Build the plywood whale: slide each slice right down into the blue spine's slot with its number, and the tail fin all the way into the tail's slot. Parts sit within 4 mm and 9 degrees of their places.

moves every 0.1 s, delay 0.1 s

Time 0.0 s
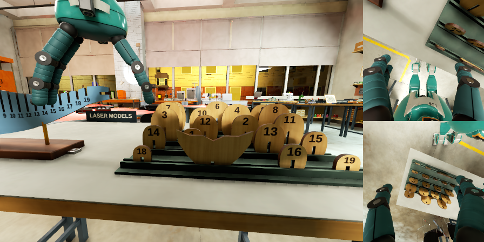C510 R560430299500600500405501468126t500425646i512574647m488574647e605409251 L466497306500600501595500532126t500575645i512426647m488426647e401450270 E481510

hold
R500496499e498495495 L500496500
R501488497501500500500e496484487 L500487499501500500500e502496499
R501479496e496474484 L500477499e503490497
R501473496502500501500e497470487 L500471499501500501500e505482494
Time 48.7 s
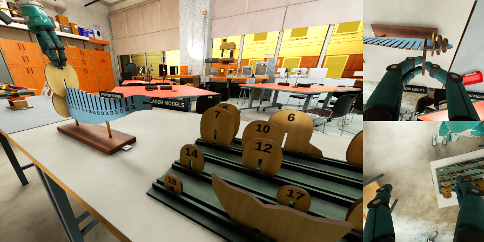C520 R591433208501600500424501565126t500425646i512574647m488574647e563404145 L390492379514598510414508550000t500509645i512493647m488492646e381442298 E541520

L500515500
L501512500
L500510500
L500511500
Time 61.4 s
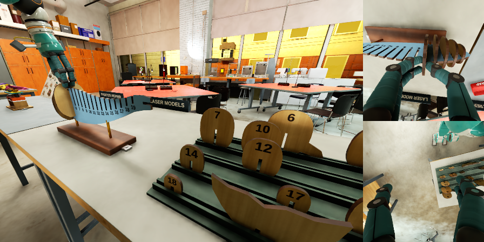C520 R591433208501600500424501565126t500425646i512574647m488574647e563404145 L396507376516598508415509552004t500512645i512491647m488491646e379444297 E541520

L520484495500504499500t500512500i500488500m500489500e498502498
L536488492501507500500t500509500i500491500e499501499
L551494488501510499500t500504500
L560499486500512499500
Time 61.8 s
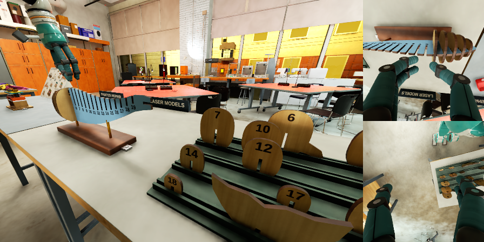C520 R591433208501600500424501565126t500425646i512574647m488574647e563404145 L407501373517598508419509558026t500523645i512480647m488480646e379444296 E541520

L564502485500513499500
L564504485501515498500
L564504485501516497500
L564504485501517498500
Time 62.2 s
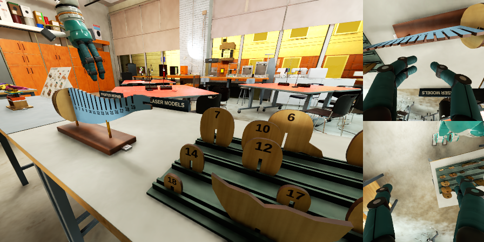C520 R591433208501600500424501565126t500425646i512574647m488574647e563404145 L434502367520598505433510573027t500523645i512479647m488479646e383444302 E541520

L564504485501518498500
L563504485501519498500
L563504486501520497500
L564504486501520497500
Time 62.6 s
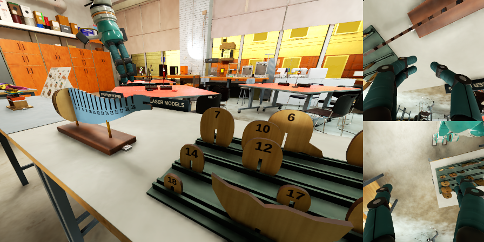C520 R591433208501600500424501565126t500425646i512574647m488574647e563404145 L462503360523597501455510589027t500523645i512479647m488479646e393446312 E541520

Re500500500 L564503485501520498500e537503527
L564503485501520498500e541502526
L564503485502521498500e544502524
L563504485501520498500
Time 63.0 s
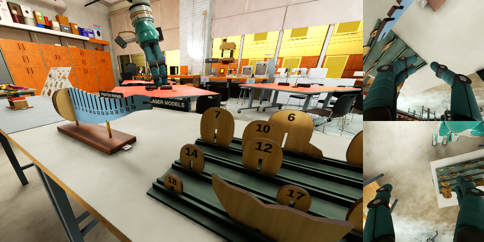C520 R591433208501600500424501565126t500425646i512574647m488574647e563404145 L489505353525597495484509598027t500523645i512479647m488479646e410447324 E541520

L564504486501519497500
L564504486501519497500
L564504485502519498500
L564504485502518498500
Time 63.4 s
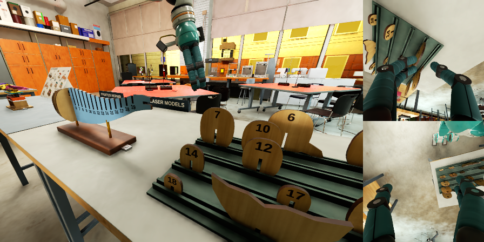C520 R591433208501600500424501565126t500425646i512574647m488574647e563404145 L517506347526596489514508599027t500523645i512479647m488479646e434450331 E541520

L564504485501516498500
L563504485501515498500
L563504485501514498500
L562504485501513498500
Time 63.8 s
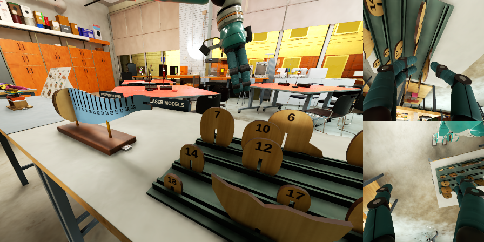C520 R591433208501600500424501565126t500425646i512574647m488574647e563404145 L544508340525596484538505592027t500523645i512479647m488479646e461455330 E541520

L555505487501510498500
L544505489501507499500
L530506493501504499500
L518506496
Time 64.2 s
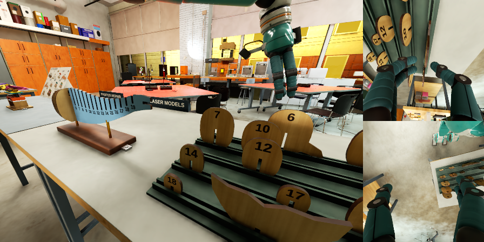C520 R591433208501600500424501565126t500425646i512574647m488574647e563404145 L564510335524595482549505587027t500523645i512479647m488479646e479458324 E541520

L507506499
L502504500
L500502501
L500501501
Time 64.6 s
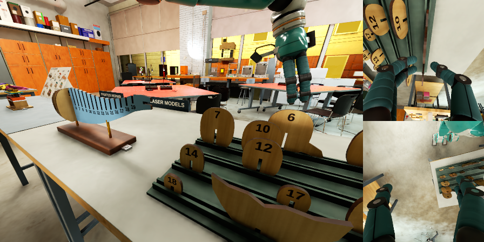C520 R591432208501600500424501565126t500425646i512574647m488574647e563404145 L569512334524595482551504586027t500523645i512479647m488479646e484459322 E541520

hold
hold
hold
L500508500501501500500t500496500i500505500m500504500
L500516500501501499500
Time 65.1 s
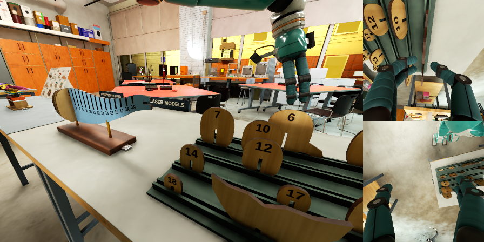C520 R591433208501600500424501565126t500425646i512574647m488574647e563404145 L569512334524595482551503586027t500523645i512479647m488479646e484460322 E541520

L499519500i500505500
L499515500t500496500i500505500m500504500
L500511500i500505500m500504500
L501507500t500496501i500505500m500504501
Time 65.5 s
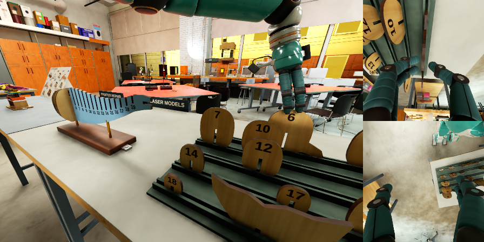C520 R591433208501600500424501565126t500425646i512574647m488574647e563404145 L569520334525595483551502586017t500518645i512485647m488484646e483463323 E541520

L500504500t500496501i500505500m500504501
Lt500496500i500505500m500505500
Lt500495500i500505500m500506500
Lt500494500i500505500m500506500
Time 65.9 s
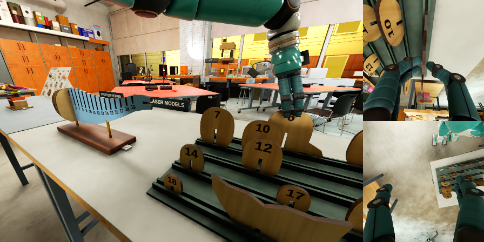C520 R591433208501600500424501565126t500425646i512574647m488574647e563404145 L569521334525595483551502586007t500513646i512490647m488488647e483464323 E541520

Lt500497500i500502500m500506500
L500498500t500496498i500505498m500504498
L500491500t500486493i500512494m500511495
L500482500t500477487i500519490m500517491
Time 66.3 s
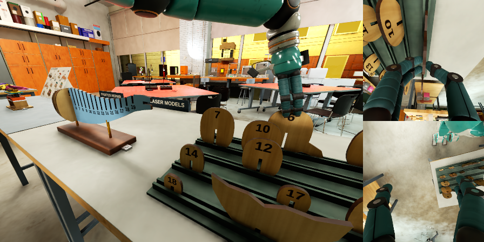C520 R591433208501600500424501565126t500425646i512574647m488574647e563404145 L569520334525595483551502586003t500512646i512492647m488492647e483463323 E541520

L499469500500499500500t500474485i500521489m500519490
L495458501500496500500
L484450504500493500500m500519490e481469505
L469449507499490500500
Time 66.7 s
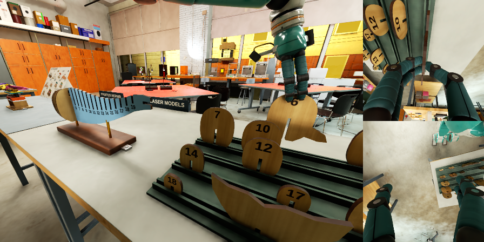C520 R591432208501600500424501565126t500425646i512574647m488574647e563404145 L567506335526595484548502588000t500510645i512493646m488493647e479454324 E541520

L453458510499487500500
L443471512499486500500
L438481514499485500500
L436487514499484500500
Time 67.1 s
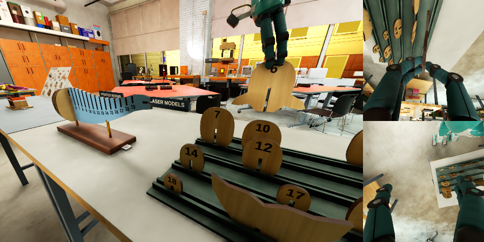C520 R591432208501600500424501565126t500425646i512574647m488574647e563404145 L550491339528595488533502594000t500510645i512493646m488493646e461446328 E541520

L436489514499483501500
L435489514499482501500
L435488514499482500500
L436489514499481500500
